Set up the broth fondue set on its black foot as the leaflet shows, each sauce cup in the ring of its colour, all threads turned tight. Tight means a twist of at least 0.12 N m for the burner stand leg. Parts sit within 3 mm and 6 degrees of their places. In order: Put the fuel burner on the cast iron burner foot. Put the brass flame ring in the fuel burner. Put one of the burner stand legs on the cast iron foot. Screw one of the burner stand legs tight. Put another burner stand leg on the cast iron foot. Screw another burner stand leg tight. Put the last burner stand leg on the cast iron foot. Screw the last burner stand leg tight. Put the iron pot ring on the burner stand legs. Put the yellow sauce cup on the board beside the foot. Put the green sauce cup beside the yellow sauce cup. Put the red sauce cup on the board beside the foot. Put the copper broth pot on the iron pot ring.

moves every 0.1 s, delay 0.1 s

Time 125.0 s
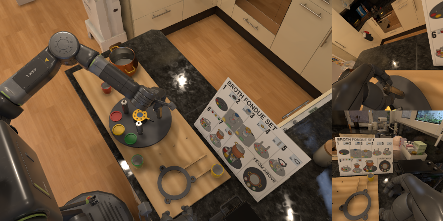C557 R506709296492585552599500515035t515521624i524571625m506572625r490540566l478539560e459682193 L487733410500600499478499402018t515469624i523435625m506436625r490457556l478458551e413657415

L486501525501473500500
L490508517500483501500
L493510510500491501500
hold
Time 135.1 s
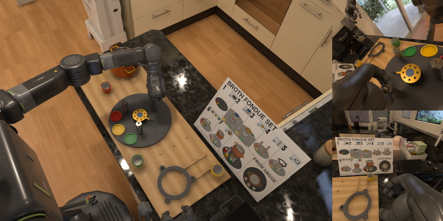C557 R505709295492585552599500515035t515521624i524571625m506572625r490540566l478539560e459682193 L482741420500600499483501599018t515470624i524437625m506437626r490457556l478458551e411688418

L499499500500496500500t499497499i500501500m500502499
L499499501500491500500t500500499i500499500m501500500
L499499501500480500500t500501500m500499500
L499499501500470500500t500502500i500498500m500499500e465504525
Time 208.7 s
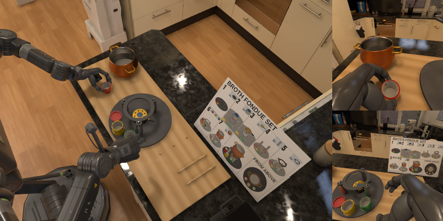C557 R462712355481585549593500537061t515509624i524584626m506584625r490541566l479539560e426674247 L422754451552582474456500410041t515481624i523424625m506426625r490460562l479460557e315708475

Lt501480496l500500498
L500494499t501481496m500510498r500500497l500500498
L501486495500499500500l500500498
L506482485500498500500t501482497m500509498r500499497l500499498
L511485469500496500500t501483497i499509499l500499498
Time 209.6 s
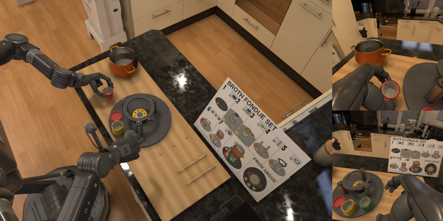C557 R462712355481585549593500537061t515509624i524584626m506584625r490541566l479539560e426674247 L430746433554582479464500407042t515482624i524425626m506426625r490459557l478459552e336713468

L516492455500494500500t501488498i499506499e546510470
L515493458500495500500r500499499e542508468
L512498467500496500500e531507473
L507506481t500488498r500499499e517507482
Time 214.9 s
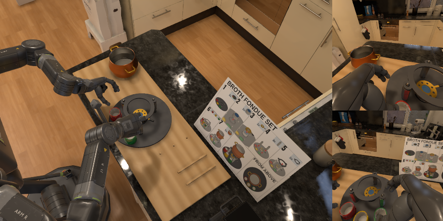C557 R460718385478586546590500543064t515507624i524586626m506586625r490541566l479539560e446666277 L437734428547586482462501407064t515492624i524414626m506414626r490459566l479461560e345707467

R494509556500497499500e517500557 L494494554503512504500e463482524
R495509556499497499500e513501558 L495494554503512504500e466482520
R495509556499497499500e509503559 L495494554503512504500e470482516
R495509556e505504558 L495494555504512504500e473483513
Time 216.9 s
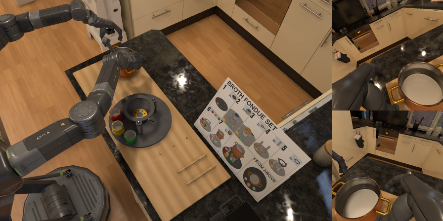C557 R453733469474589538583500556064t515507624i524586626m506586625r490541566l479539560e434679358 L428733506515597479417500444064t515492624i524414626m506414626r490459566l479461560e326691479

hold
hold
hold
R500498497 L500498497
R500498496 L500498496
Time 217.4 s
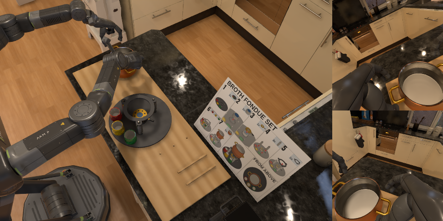C557 R453733469474589538583500556064t515507624i524586626m506586625r490541566l479539560e435679358 L428733506515597478417500444064t515492624i524414626m506414626r490459566l479461560e326691479

hold
L500498498
hold
hold
R501508498 L500507498
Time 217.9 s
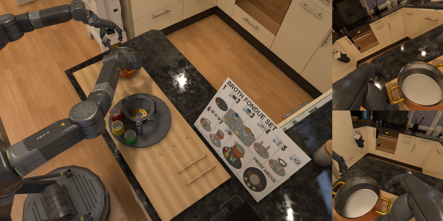C557 R453733469474589538583500556064t515507624i524586626m506586625r490541566l479539560e435679358 L428733505514597478417500444064t515492624i524414626m506414626r490459566l479461560e326691479

R502517498 L500516498
R501523498e495524502 L500523498
R500522499501500500500t500503500i500498500m500497500e495526502 L501522498t500497500i500502500m500503500
R500520498t500509500i500492500m500492500e495523502 L500520498t500492500i500507500m500509500
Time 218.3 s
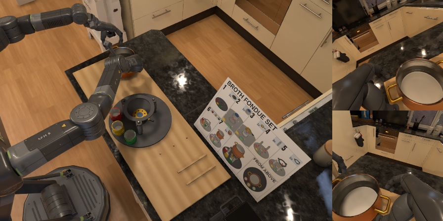C557 R453740469474589538583500556064t515507624i524586626m506586625r490541566l479539560e434686358 L429740505514597478417500444064t515492624i524414626m506414626r490459566l479461560e326694478

R499516498t500513500i500489500m500488500e495517502 L500515498t500488500i500511500m500512500
R499507498t500512500i500488500m500488500 L500507498t500489500i500511500m500513500
Rt500510500i500488500m500488500 Lt500490500i500512500
Rt500497500i499500500m500495500 Lt500503500i500501500m500506500
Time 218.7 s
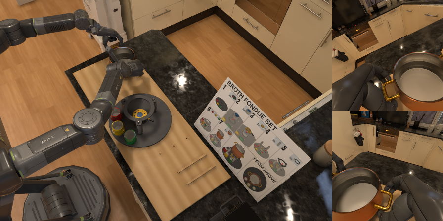C557 R454746469474588539583500556041t515518625i524576626m506573625r490541566l479539560e433691358 L429746505515597478417500444042t515482625i524423626m506428626r490459566l479461560e327696477

Rt500499500i499497499m500500499 Lt500498499i500503499m500501499l500500499
Rt500505499i499495499m500500499r500500499l500500499 Lt501492498i499505498m500502498r500500498l500500498
Rt501511499i500492499m500497499r500500497l500500497e498505502 Lt501486498i499507499m500503498r500500497l500500497
Rt501514498i499491499m500495499
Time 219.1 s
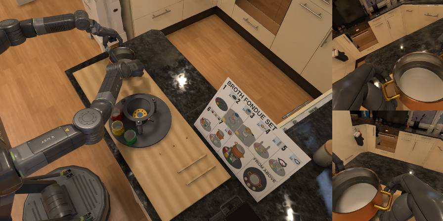C557 R454746469474588539583500556040t515518624i524575626m506570625r490541565l479539559e433691358 L429746505514597478417500444039t515482624i524425625m506430625r490459565l479461559e327696477

Rr500500497 Lt501487498i499508499m500504499r500500497l501499497
Rt501513497i499489498m500496499r500500497l501501498 Li499510498m500505499r500500497
Rt501512498i499488498l501501498 Ll501499498
Rr500500497l501501498 Lr500500497l500500498
Rt502512498l500500498
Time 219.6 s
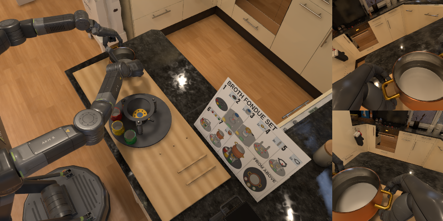C557 R454746469474588539583500556034t514520624i524575626m506564624r490541560l479540555e433692358 L429746505514597478417500444037t515481624i524425625m506432625r490459560l479460555e327696477

Rr500501497l500500498 Lt501487498m500503500r500499497l500500498
R499497498 L500496498
Rr500501498l500501498 Lm500503499r500499498l500499498
L500496498
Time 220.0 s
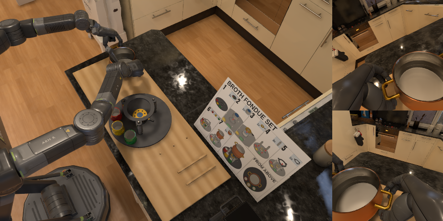C557 R454746469474588539583500556034t515520624i524575626m506564624r490541557l478541552e433692358 L429746505514597478417500444037t515481624i524425625m506433625r490458557l479459552e327696477

R498497498
Rr500501499l500501499 Lm500502499r499499499l500499499
hold
R499491498 L499491498
R499481497 L499481498
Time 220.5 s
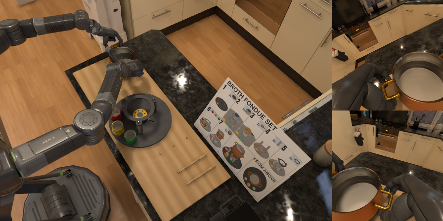C557 R453746469474588539583500556034t514520624i524575626m506564624r490542556l478542551e433692358 L429746505514597478417500444037t515481624i524425625m506432625r490458556l478458551e327696478

R500469495 L500469496
R501460491 L501459492
R504458482 L504458483e503482503
R508464471e520479474 L508463472
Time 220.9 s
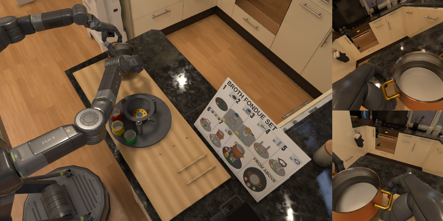C557 R454734467474588539583500556034t515520624i524575626m506564624r490542556l478542551e438685353 L430733504515597478417500444037t515480624i524425625m506432625r490458556l478458551e326690479

R511474462 L511473463
R513481458 L513481458
R513484456 L513484456
R513486456 L513486456e513494497
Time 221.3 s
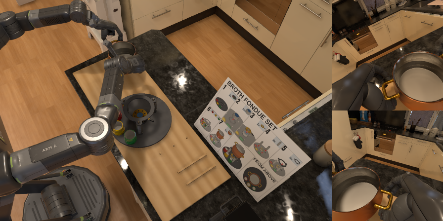C557 R459724453474588539583499556034t515520624i524575626m506564624r490542556l478542551e447680338 L434724489515597479417500444037t515480624i524425625m506432625r490458556l478458551e329688479

R513487455 L513486456
R513487455e511492461 L513486456
R513487455 L513487455
R513486455 L513486455e522495492
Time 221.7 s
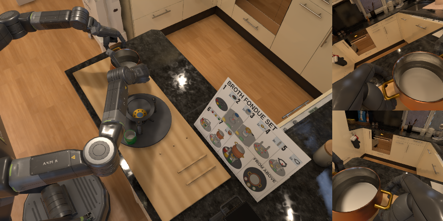C557 R465720435474588539583499556034t515520624i524575626m506564624r490542556l478542551e452677320 L440719472514597479417500444037t515480624i524425625m506432625r490458556l478458551e336686477

R513485456 L513484456e523491491
R513486456 L514486456e523492490
R513488456 L513488457e526495488
R513486456 L513486457e528494486
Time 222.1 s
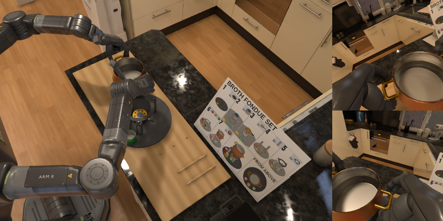C557 R470715417474588539583500556034t515520624i524575626m506564624r490542556l478542551e452675303 L446715454514597479417500444037t515480624i524425625m506432625r490458556l478458551e345683473

R513486456 L512485456e528492485
R512487456 L512486456e527491484
R511492459 L512491459
R510501464 L510502464
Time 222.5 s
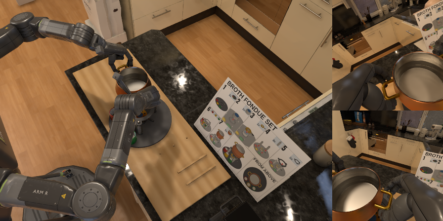C557 R476710399474588539583499556034t515520624i524575626m506564624r490542556l478542551e450674287 L452710436514597479417500444037t515480624i524425625m506432625r490458556l478458551e356680467

R507511474 L507511474
R502515488 L503515488
R499512498 L499511498
L497505502
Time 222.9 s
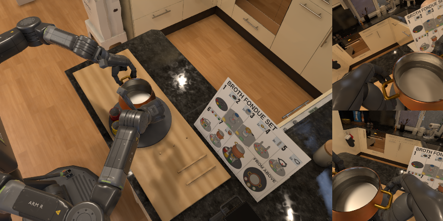C557 R480715390474588539583500556034t515520624i524575626m506564624r490542556l478542551e449677282 L455715427514597479417500444037t514480624i524425625m506432625r490458556l478458551e360683464

hold
hold
hold
L499497499
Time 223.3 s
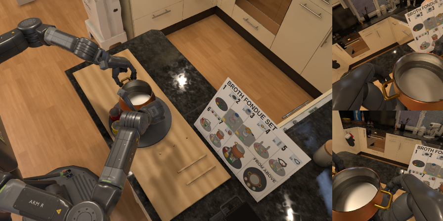C557 R479716391474588539583500556034t515520624i524575626m506564624r490542556l478542551e449677282 L455716427514597479417500444037t514480624i524425625m506432625r490458556l478458551e360684464

R498498500
R498499500 L499499501
R498501501 L499501501
R499503501499500500500 L498504501499500500500
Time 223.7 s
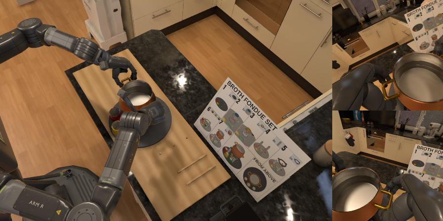C557 R479717390474588539583500556034t515520624i524575626m506564624r490542556l478542551e449677282 L455716427514597479417500444037t514480624i524425625m506432625r490458556l478458551e360684464

R499506500 L498506500
R498507500 L498507500
R498507500 L498507500
R498505500 L498505500
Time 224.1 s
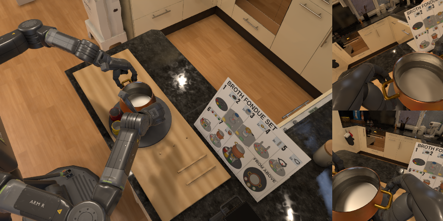C557 R480720391474588539583500556034t515520624i524575626m506564624r490542556l478542551e449678282 L455719427514596478417499444037t514480624i524425625m506432625r490458556l478458551e360686464

hold
R498500500t501506499i500494499m500500501 L498500500t501493499i500505499m500501500
Rt500499500i500501500m500501500 Lt500501500i500501500m500500501
Rt500498500m500502500 Li500499500m500499500
Rt500498500i500502500m500502500 L499499500t500502500i500498500m500498500
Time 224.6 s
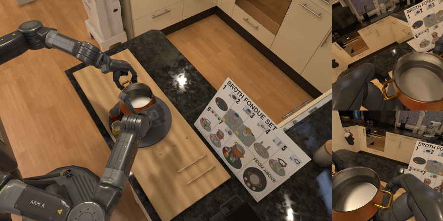C557 R480721391474588539583500556036t515520624i524576626m506565624r490542556l478542551e449679282 L455721427514596478417499444039t514482624i524424625m506432626r490458556l478458551e359687464

Rt500497500i500502500m500503500 Lt500502500i500498500m500497499
Rt500497500i500503500m500503500 Lt500503500i500497500m500497500
Rt500492500i500507500m500513501r500500503l501498502 Lt500508500i500492500m500487500r500500503l501502502
Rt500491500i500508499m500516501r500499504l500499503 Lt501507500m500487500r500501504l501502503
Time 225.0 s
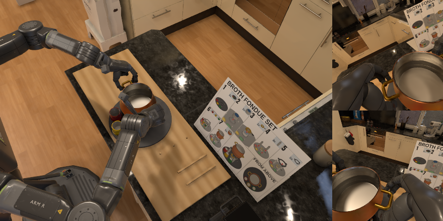C557 R480721391474588538583500556044t515516624i524580626m506570624r490542557l478542552e449679282 L456721427514596478417499444048t514486624i524419625m506427625r490458557l478459551e360687463

Rt500494500i500505499r500497505l501498505 Li500496500m500489500r501503504l501502506
Rt500497500m500507500r500499505l500499503 Lr500501505
Rr500499504
Rr500501503l500500502 Lr500500504l500500502
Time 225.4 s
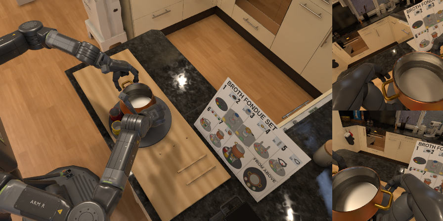C557 R480721391474588538583500556060t515509624i524585625m506583625r490540563l478540556e449679282 L455721427514596478417499444060t515490624i524415625m506416625r490459563l479461557e360687463

Rr500500502 Lr500500502l500500502
Rr500500502 Lr500500502
Rl500500502
Lr500500501
hold
Rl501499501
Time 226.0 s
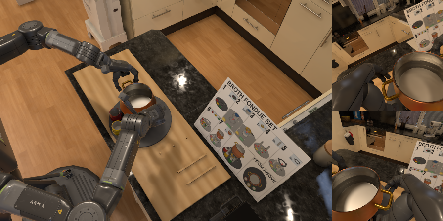C557 R480721391474588538583500556060t515509624i524585625m506584625r490540566l479539560e449679282 L455721427514596478417499444060t515491624i524415625m506416625r490460566l479461559e360687463

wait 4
R498499502 L498500502
R497500503 L497501502
hold
R498499501 L498499501
hold
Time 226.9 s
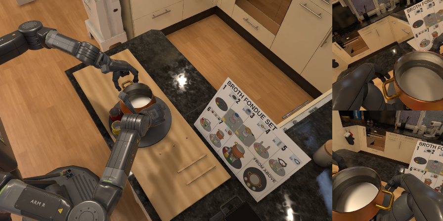C557 R479722391474589538583500556060t515509624i524585625m506584625r490540566l479539560e449679283 L455721428514596478417499444060t515491624i524415625m506416625r490460566l479461559e359687464

hold
R498491500 L496485501
R498483500 L491473504t500501500i500499500m500499500
R497473498 L475472514498498498500e480488516
R495468495t500499500m500502500 L459482524496497497500e462495526
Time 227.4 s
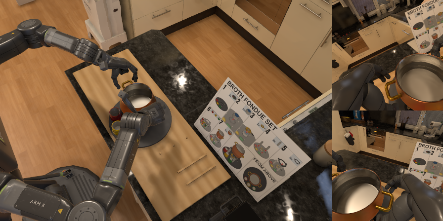C557 R479718391474588538583500556060t515509624i524585625m506584625r490540566l479539560e449677282 L453715429515596478417499444061t515491624i524415625m506415625r490460566l479461559e356684467

R490470485501502500500 L448491531495496496500e448503530
R485479475501504501500 L446497531495496496500e443506527
R483490467502505501500 L446500530495495496500
R483500464502506501500 L447501529495495496500
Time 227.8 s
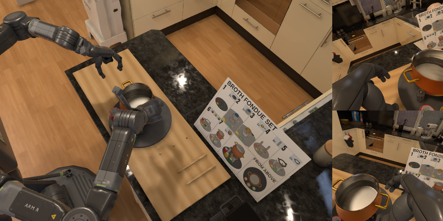C557 R475707384475588541585500553062t515508624i524585625m506586625r490540566l479539560e445674273 L433711440522594473421501439062t515491624i524415625m506415625r490460566l479461559e333685478

R482506463502506501500 L446501530494495496500
R482507464502506501500 L447501531494496496500
R482506464502506501500 L446501532495496496500
R482506465502506501500 L447501531495496496500
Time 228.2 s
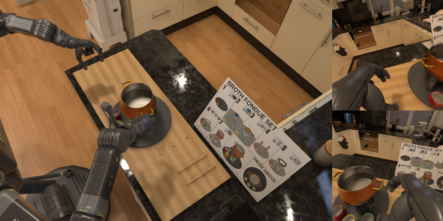C557 R469710369478586546589499545062t515508624i524585625m506586625r490540566l479539560e436676258 L412712452530590467425501433062t515491624i524415625m506415625r490460566l479461559e303686481

R483505469501505501500 L449500529495496496500
R487504475501505501500 L453501527495496497500
R491503483501503501500 L464500520496497497500
R495502489500502501500 L477500513498498498500
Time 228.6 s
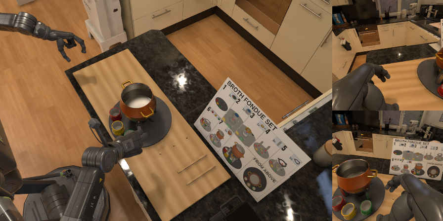C557 R463712357481585549593499538062t515508624i524585625m506586625r490540566l479539560e427676248 L392712464537586464429500429062t515491624i524415625m506415625r490460566l479461559e277681476

R499501495 L490500507
hold
hold
hold
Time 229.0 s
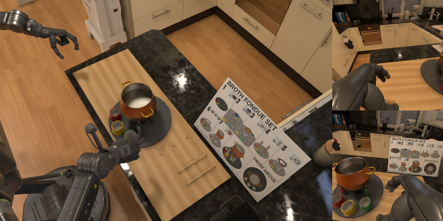C557 R462712355481585549593500537062t515508624i524585625m506586625r490540566l479539560e426676247 L388712466538585463430500428062t515491624i524415625m506415625r490460566l479461559e274679474

hold
R499499500
hold
L501500500
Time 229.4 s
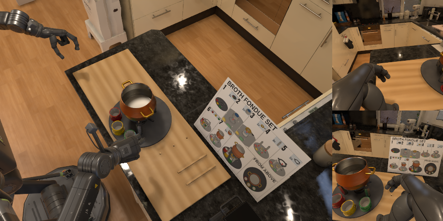C557 R462712355481585549593500537062t515508624i524585625m506586625r490540566l479539560e426676247 L388712466538585463430500428062t515491624i524415625m506415625r490460566l479461559e274679474

hold
L501500500
hold
hold
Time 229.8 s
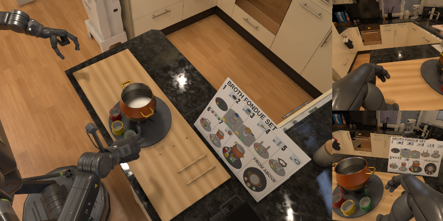C557 R462712355481585549593500537062t515508624i524585625m506586625r490540566l479539560e426676247 L388712466538585463430500428062t515491624i524415625m506415625r490460566l479461559e274679474

hold
hold
hold
hold
